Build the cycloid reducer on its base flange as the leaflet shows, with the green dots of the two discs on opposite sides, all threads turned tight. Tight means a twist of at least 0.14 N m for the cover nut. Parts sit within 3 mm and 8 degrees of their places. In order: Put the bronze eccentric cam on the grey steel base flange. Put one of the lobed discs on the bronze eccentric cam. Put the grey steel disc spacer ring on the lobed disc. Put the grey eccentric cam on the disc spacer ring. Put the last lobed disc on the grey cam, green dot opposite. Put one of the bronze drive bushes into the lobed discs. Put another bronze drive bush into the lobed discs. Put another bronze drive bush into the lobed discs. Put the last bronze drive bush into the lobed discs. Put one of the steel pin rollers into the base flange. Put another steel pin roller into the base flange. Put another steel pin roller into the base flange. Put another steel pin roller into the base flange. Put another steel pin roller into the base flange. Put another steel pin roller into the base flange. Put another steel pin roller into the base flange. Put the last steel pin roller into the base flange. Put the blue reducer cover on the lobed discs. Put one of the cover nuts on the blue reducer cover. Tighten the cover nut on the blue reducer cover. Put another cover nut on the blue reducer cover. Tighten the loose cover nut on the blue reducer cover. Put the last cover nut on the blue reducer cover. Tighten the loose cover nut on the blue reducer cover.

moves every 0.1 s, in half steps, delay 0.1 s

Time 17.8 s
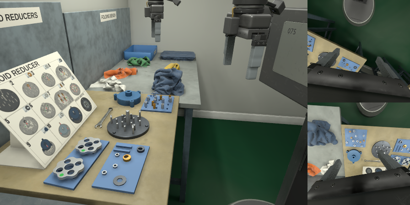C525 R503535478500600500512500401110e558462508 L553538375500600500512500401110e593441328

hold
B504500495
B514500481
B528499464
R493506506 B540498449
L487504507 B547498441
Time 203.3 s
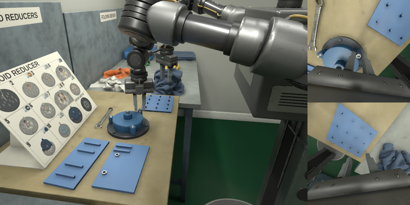C525 R516588497500600500441500581041e545494545 L486601444500600500598500521021e494508387

L500500500500376500500e500502502
L500500500500376500500e500500502
L502500500500374500500e500500500
L500500500500376500500
L500502500500376500500e500502502
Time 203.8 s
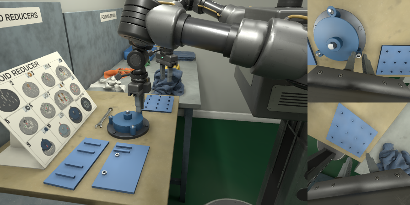C525 R516588497500600500441500581041e545494545 L486602444500600500526500596021e493510387

L500502498500378500500e500500500
L500500498500376500500e500500500
L500500500500374500500e500502502
L500500500500376500500e500500502
L500500500500376500500e500500502
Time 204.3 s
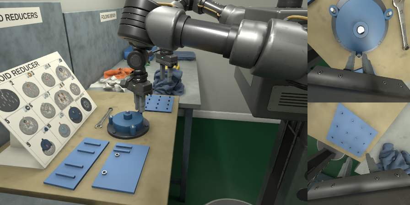C525 R516588497500600500441500581041e545494545 L486602444500600500427500569021e493511387

L500500500500374500500e503496504
L500502500500374500500e500500500
L502500500500376500500e500500500
L500500500500386500479e500500500
L500502498500424498500
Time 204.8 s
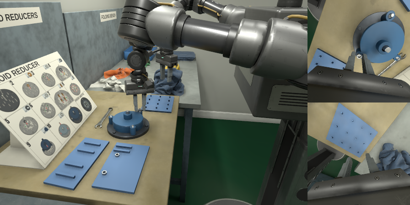C525 R516588497500600500441500581041e545494545 L486602444499600500406500467021e493511387

hold
L502500500500494500500
hold
hold
L502500500500550500500
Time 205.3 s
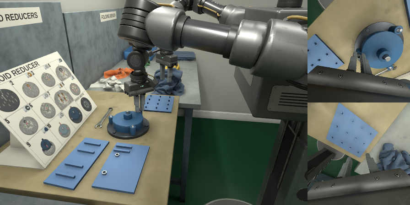C525 R516588497500600500441500581041e545494545 L486602444500600500416500446012e493511387

L502500500500598500500
L502500500500622500500e510468508
L502500500500624500500
L502500500500624500500
L502500500500626500500e515466515
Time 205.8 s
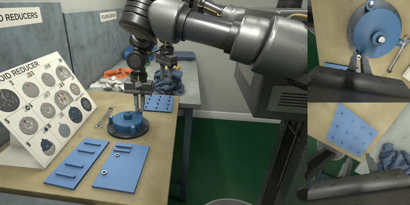C525 R516588497500600500441500581041e545494545 L486602444500600500404500529012e494506388

L502500500500626500500
L502500500500626500500e507484507
L502500500500624500500e500500502
L502500500500624500500e500500500
L502500500500624500500e502496502
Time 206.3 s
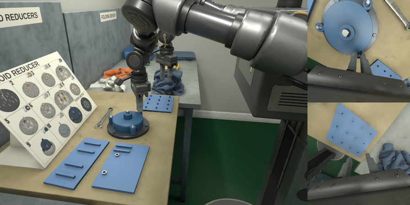C525 R516588497500600500441500581041e545494545 L486602444500600500482500598012e497501390

L502500500500624500500e500500500
L502500500500622500500e498504498
L502500500500624500500e500500500
L502500500500624500500e500500500
L502500500500626500500e498506500
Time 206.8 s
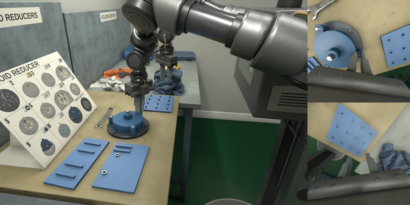C525 R516588497500600500441500581041e545494545 L486602444500600500579500561012e497501391

L502500500500624500500e500500500
L502500500500624498500e500500502
L502500500500626498500e500502500
L502500500500626500500e500500500
L502500500500624500500e500500500
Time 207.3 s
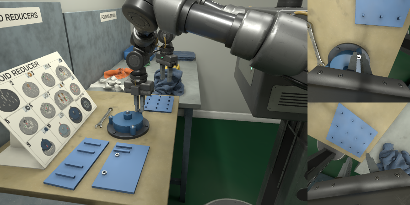C525 R516588497500600500441500581041e545494545 L486602444500600500591500458012e497501391

L502500500500624500500e498504498
L502500500500624500500
L502500500500618500500
L502500500500576500500
L502500500500532500500
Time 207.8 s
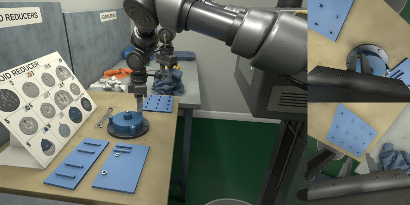C525 R516588497500600500441500581041e545494545 L486602444500600500509500400012e498499392

hold
hold
L502500500500498500510
L502500500500498498509
hold
L500500500500500500500
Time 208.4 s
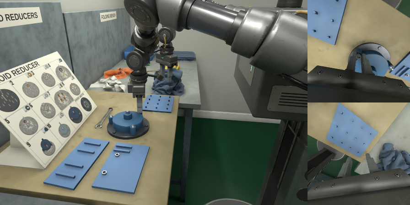C525 R516588497500600500441500581041e545494545 L486603444500600500503500400022e498498392

L500498500500492500500
L500498500500452500500
L500496500500406500500
L500496500498380500500
L498498498498378500500
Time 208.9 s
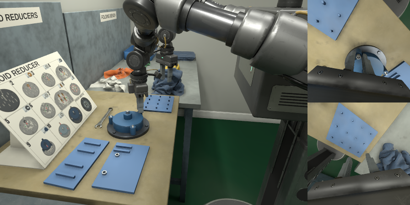C525 R516588497500600500441500581041e545494545 L487602444500600500535500406021e497500391

L500500498500376500500
L500500500500376500500
L500500500500374502500
L500500500500374500500
L502500500500376500500e495516495
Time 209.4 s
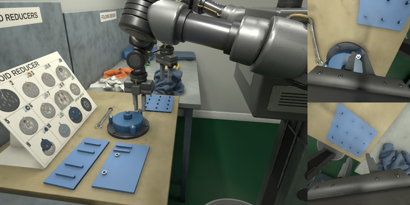C525 R516588497500600500441500581041e545494545 L486602444500600500599500486021e494508388

L500500500500376500500
L500500500498376500500e500502500
L500500500500376500500e500502502
L500500500500376500500e500498500
L500500500500376500500e500498498
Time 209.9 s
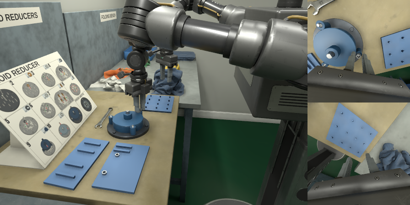C525 R516588497500600500441500581041e545494545 L486602444500600500558500582021e493511387

L500500498500376500500e500500500
L500500500500374500500e503496504
L500498500500374500500e503494504
L500498500500374500500e500500502
L502498500500376500500e500500502
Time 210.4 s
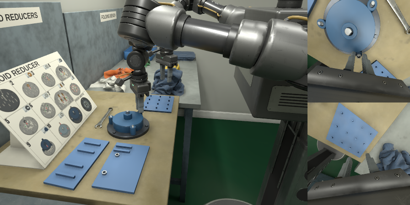C525 R516588497500600500441500581041e545495545 L486602444500600500454500589021e493510387

L500502500500376500500e500504502
L500502500500376500500e500502502
L500500500500374500500e500502502
L500500498500374500500e500500502
L502502498500382500479e500502502
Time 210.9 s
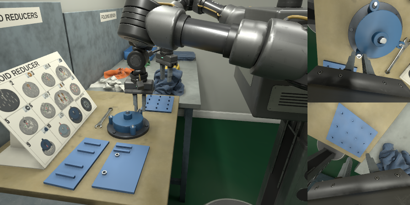C525 R516588497500600500441500581041e545494545 L486602444500600500400500501021e493511387

L500500500500424500500
L500500500
hold
hold
hold
L502498500500548500500
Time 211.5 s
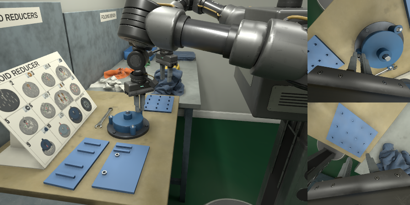C525 R516588497500600500441500581041e545494545 L486602444500600500415500447012e493511387

L502500500500596500500
L502500502500622498500e510468508
L502500502500626498500
L502500502500624500500
L502500502500626500500e515466511
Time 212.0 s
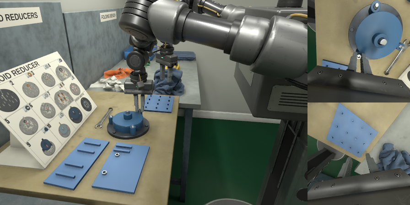C525 R516588497500600500441500581041e545494545 L486602444500600500402500519012e494506389

L502500502500624500500
L502500500500624500500e507484507
L502500500500624500500e500500500
L502500500500626498500e498504498
L502500500500624500500e500500500
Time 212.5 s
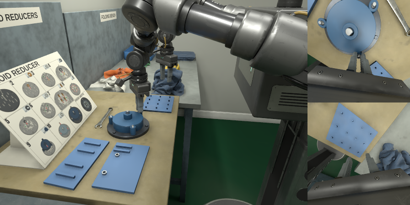C525 R516588497500600500441500581041e545494545 L486602444500600500472500596012e497501391

L502500500500624500500e500500500
L502500500500626500500e500500498
L502500500500624500500e500500500
L502500500500622500500e500500500
L502500500500624500500e498504498
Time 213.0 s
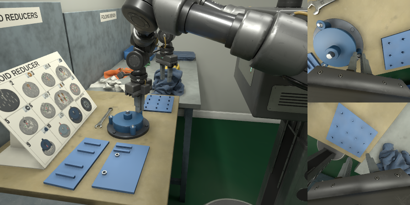C525 R516588497500600500441500581041e545494545 L486602444500600500573500569012e497501391

L502500500500624500500e498504498
L502500500500624500500e500500500
L502500500500626500500e500500500
L502500500500624500500e500500500
L502500500500624500500e500500500
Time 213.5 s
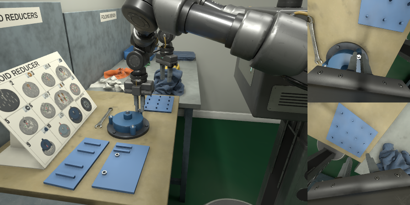C525 R516588497500600500441500581041e545494545 L486602444500600500594500467012e497501391

L502500500500622500500e500500500
L502500500500622500500
L502500500500618500500
L502500500498576500500
L502500500498532500500
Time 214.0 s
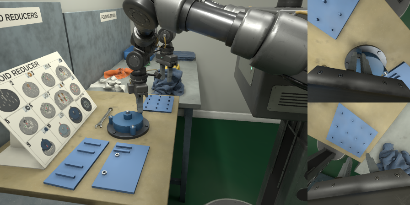C525 R516588497500600500441500581041e545494545 L486602444500600501517501401012e498499392

hold
hold
L502500500500498500510
L502500500500498498509
hold
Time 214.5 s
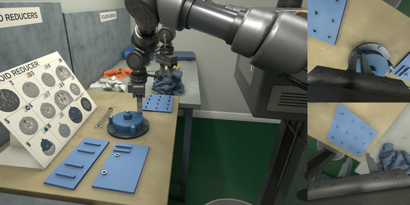C525 R516588497500600500441500581041e545494545 L486602444499600500503500400012e499498392

L500500500500500500500
L500498500500492500500
L500496500500452500500
L500496498500406500500
L500496500500382500500
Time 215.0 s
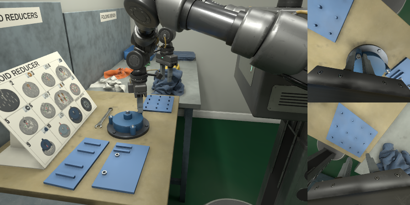C525 R516588497500600500441500581041e545494545 L487602444500600500524500403021e498498392

L498498500500378500500
L500500500500378500500
L500502498500374500500
L500500500500376500500
L500500500498378500500
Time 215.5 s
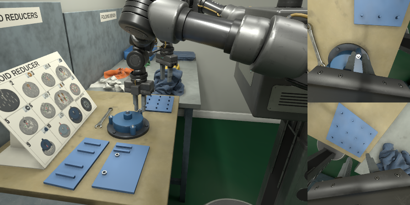C525 R516588497500600500441500581041e545494545 L486602444500600500597500476021e494506388

L502500500498376500500e495520497
L500500500500374500500e498510498
L500498500500376500500e500500500
L500498500500376500500e500500500
L500500500500378500500e500500500
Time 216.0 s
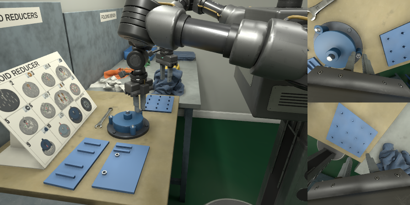C525 R516588497500600500441500581041e545494545 L486602444500600500566500575021e493511387

L500500500500376500500e500500500
L500500500498376500500e500502502
L500500500498376500500e500502502
L502500500500378500500e500498500
L502500498500376500500e500498498
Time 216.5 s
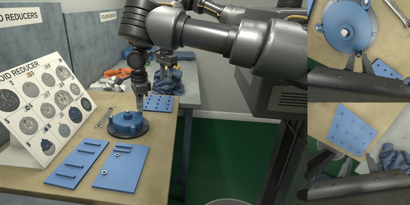C525 R516588497500600500441500581041e545494545 L486602444500600500464500593021e493511387

L500500498500376500500e500498498
L500500500500374500500e500502502
L500500500500376500500e500500502
L500500500500378500500e500502502
L500500500500376500500e500502500
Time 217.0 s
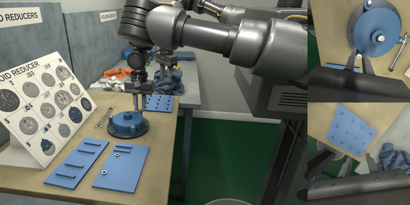C525 R516588497500600500441500581041e545494545 L486602444500600500401500512021e493511387

L500500500500382500479e500502500
L500500498500424500500
L500500500500468500500
hold
hold
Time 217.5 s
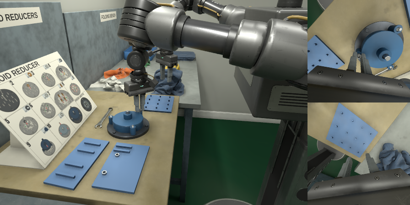C525 R516588497500600500441500581041e545494545 L486602444500600500415500447012e493511387

hold
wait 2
L502500500500550500500
L502500500500598500500e507474507
L502500500500620500500
L502500500500622500500
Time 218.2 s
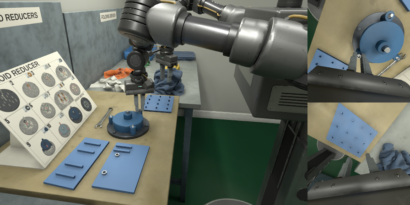C525 R516588497500600500441500581041e545494545 L486602444500600500401500487012e493509387

L502500500500626500500e513468514
L502500502500626500500
L502500500500626500500
L502500500500626500500e511482512
L502500500500626500500e503496505
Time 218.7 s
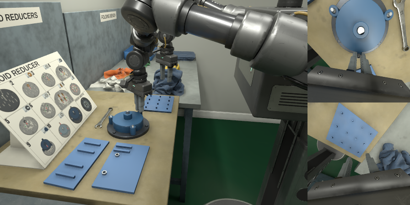C525 R516588497500600500441500581041e545494545 L486602444500600500443500582012e496501390

L502500500500624500500e498506500
L502500500500624500500e500502502
L502500500500624500500e500502502
L502500500500624500500e500502502
L502500500500622500500e500500500
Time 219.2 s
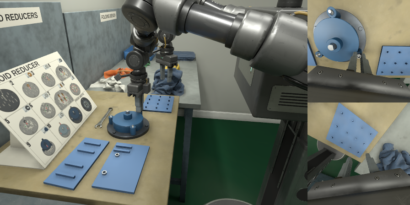C525 R516588497500600500441500581041e545494545 L486602444500600500547500588012e497501391

L502500500500624500500e500500502
L502500500500626500500e498506500
L502500500500624500500e500502502
L502500500500624500500e500500498
L502500500500624500500e500500500
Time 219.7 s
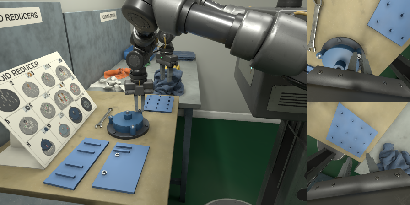C525 R516588497500600500441500581041e545494545 L486602444500600500600500499012e497501391

L502500500500622500500e497504496
L502500500500624500500e500500500
L502500500500624500500e500500500
L502500500500626500500
L502500500500618500500
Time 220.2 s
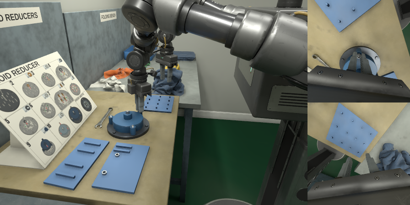C525 R516588497500600500441500581041e545494545 L486602444500600500546500411012e497501391

L502500500500576500500
hold
L502500500500506498500
hold
hold
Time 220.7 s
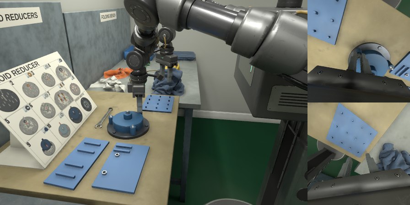C525 R516588497500600500441500581041e545494545 L486602444500600500502500400012e498498392

hold
L502500500500498500510
L502500500500500500509
L500500500500500500500
hold
L500500500500474500500
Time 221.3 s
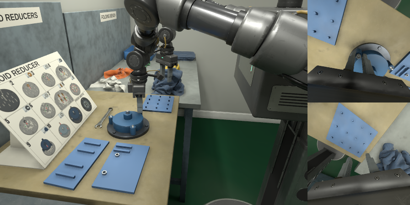C525 R516588497500600500441500581041e545494545 L486602444500600500503500400021e498498392

L500498500500428500500
L500496500500392500500
L498496498500378500500
L500500498500376500500
L500500500500374500500
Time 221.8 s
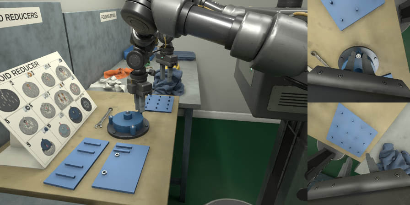C525 R516588497500600500441500581041e545494545 L486602444500600500570500429021e496502390

L500500500500376500500
L500500500500376500500
L502500500500376500500
L500500500498376500500e498512498
L500500500498376500500e500500500
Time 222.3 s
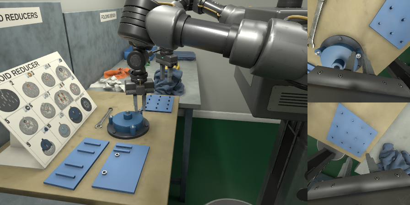C525 R516588497500600500441500581041e545494545 L486602444500600500595500530021e493511387

L500500500500378500500e500500502
L502500500500376500500e500498498
L500500498500376500500e500500500
L500498500500374500500e500500500
L500500500500376500500e500500500
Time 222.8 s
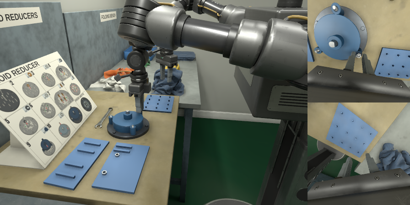C525 R516588497500600500441500581041e545494545 L486602444500600500518500598021e493511387

L500500500500376500500e500502502
L500500500500374500500e500500500
L500500500500376500500e500500500
L500500498500376500500e503494504
L500500500500376500500e500500502
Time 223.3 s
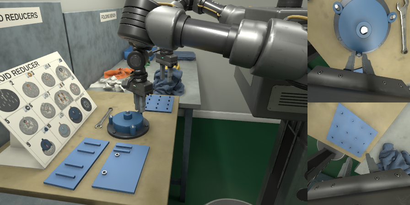C525 R516588497500600500441500581041e545494545 L486602444500600500421500562021e493511387

L500500500500374500500e500502502
L500500500500376500500e500500502
L500502498500376500500e500502500
L502500500500402500479
L502500500500448500500e500502500
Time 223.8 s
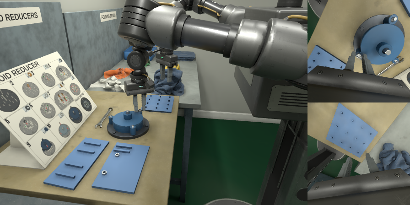C525 R516588497500600500441500581041e545494545 L486602444500600500409500459021e493511387

hold
hold
hold
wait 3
L502498500500548498500
L502500500500598498500
